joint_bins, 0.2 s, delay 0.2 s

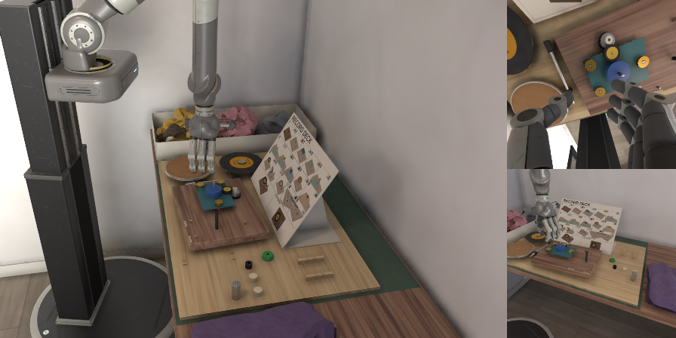R joints -10 47 -2 135 47 -3 56, 396 35 157, 0 -5 -100, -6 -100 5, 63, tips 0 -44 176, 30 42 178, 0 42 178, -30 42 178. Torso joints 968. Base. Camera 602 -1379 959, -3 87 -50, 100 5 3

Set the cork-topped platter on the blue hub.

129 129 129 128 128 127 128 104 128 128 128 128 128 128 128 128 128 128 128 128 128 128 128 128
